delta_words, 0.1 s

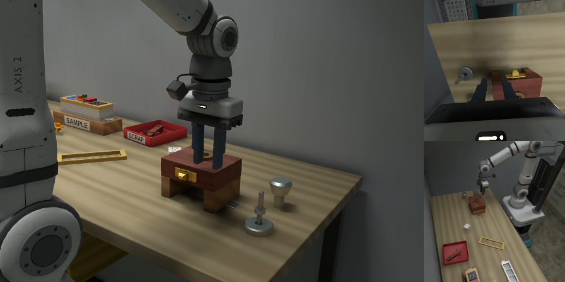R 3 275 731, 0 100 2, -83 -1 55, 32. Camera 393, 1 31 95, 100 -4 0

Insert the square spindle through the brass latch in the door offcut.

R right 48 down 3 near 24 tipaway 0
